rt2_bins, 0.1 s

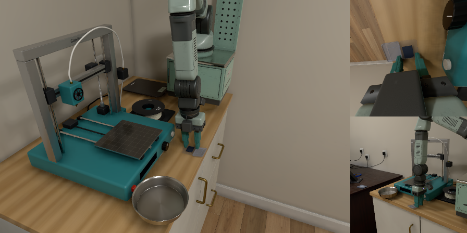R 349 88 16, 0 12 -99, 3 -99 -12, 33. Camera 1026 289 558, -79 -32 -52, -38 92 2

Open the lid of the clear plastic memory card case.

0 128 128 128 128 128 128 166
